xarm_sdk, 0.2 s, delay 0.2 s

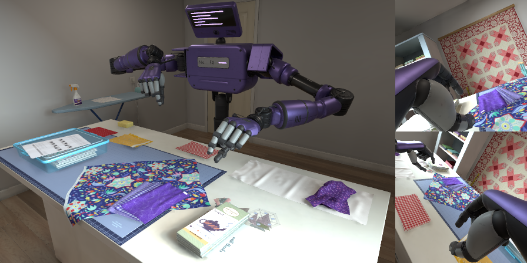R 581 -83 244, 0 18 -98, 88 46 8, 25, tips 26 46 218, 37 118 220, 2 76 129, -18 70 116, -38 68 104. L 839 503 135, 69 -21 -69, -72 -15 -68, 43, tips 27 -34 218, 27 -130 219, 11 -76 130, -17 -70 116, -37 -69 105. Camera 1711 1101 591, -74 -59 -32, -62 79 -2
right.set_servo_cartesian([581.0, -83.4, 243.7, 175.2, -8.9, 118.4])
right.set_gripper_position(126)
right.move_thumb(26.1, 46.0, 218.0)
right.move_index(36.8, 118.3, 219.8)
right.move_middle(2.5, 75.8, 129.2)
right.move_ring(-18.0, 70.0, 115.9)
right.move_little(-37.5, 68.5, 104.4)
left.set_servo_cartesian([838.8, 502.9, 135.1, -135.6, -14.9, -92.0])
left.set_gripper_position(219)
left.move_thumb(26.5, -33.8, 217.6)
left.move_index(26.8, -130.3, 219.2)
left.move_middle(10.6, -76.1, 129.7)
left.move_ring(-17.3, -70.4, 116.1)
left.move_little(-37.0, -68.6, 104.7)

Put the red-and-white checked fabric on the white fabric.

right.set_servo_cartesian([581.1, -83.4, 243.6, 175.3, -9.0, 118.5])
right.set_gripper_position(125)
right.move_thumb(26.1, 46.1, 218.0)
right.move_index(35.3, 117.2, 219.8)
right.move_middle(2.5, 75.9, 129.7)
right.move_ring(-18.5, 70.0, 115.2)
right.move_little(-36.9, 68.5, 104.4)
left.set_servo_cartesian([832.5, 444.9, 116.5, -144.6, -19.1, -82.7])
left.set_gripper_position(217)
left.move_thumb(26.5, -33.6, 217.7)
left.move_index(26.7, -130.3, 219.2)
left.move_middle(10.4, -76.5, 129.6)
left.move_little(-36.5, -68.7, 104.8)
